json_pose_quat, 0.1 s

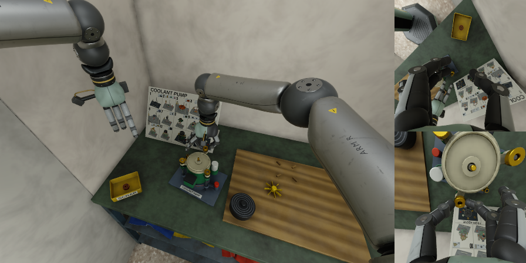R 632 -47 1028, 0 1 -100, 13 99 1, 18, tips 0 -19 145, 23 79 145, 0 17 147, -23 84 142. L 588 250 1225, -1 0 -100, 87 49 0, 35, tips 0 27 145, 23 -26 146, 0 -26 146, -23 -103 129. Base. Head -1 45. Camera 139 -1 1623, 70 -1 -71, -2 -100 0
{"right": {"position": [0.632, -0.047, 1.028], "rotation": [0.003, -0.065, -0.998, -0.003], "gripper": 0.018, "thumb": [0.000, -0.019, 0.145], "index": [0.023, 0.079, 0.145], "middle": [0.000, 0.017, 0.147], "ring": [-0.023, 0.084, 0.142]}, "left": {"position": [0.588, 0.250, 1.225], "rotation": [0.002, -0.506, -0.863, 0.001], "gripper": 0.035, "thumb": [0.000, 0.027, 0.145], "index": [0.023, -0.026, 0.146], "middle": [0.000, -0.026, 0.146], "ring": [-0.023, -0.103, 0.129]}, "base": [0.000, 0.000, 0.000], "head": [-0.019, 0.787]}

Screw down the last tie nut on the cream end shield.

{"right": {"position": [0.632, -0.047, 1.026], "rotation": [0.006, -0.292, -0.956, -0.003], "gripper": 0.004, "thumb": [0.000, -0.009, 0.142], "index": [0.023, 0.078, 0.145], "middle": [0.000, 0.002, 0.141], "ring": [-0.023, 0.081, 0.143]}, "left": {"position": [0.588, 0.251, 1.225], "rotation": [0.002, -0.505, -0.863, 0.001]}}
